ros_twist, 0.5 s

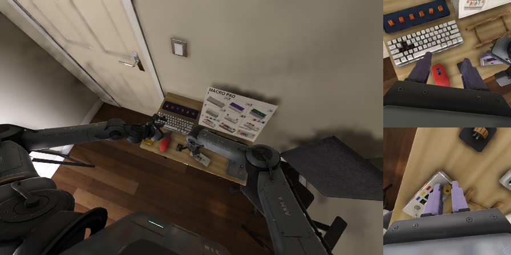R 372 63 44, 0 0 -100, 75 66 0, 22. L 405 250 201, 51 -29 -81, -50 -87 0, 60. Base. Camera 213 19 902, 34 12 -93, 34 -94 0

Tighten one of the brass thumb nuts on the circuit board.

right_twist: {linear: {x: 0.001, y: 0.002, z: 0.002}, angular: {x: 0.02, y: 0.01, z: 0.00}}
right_gripper: {position: 0.000}
left_twist: {linear: {x: 0.000, y: 0.000, z: 0.000}, angular: {x: 0.00, y: 0.00, z: 0.00}}
left_gripper: {position: 0.060}
cmd_vel: {linear: {x: 0.000, y: 0.000}, angular: {z: 0.000}}
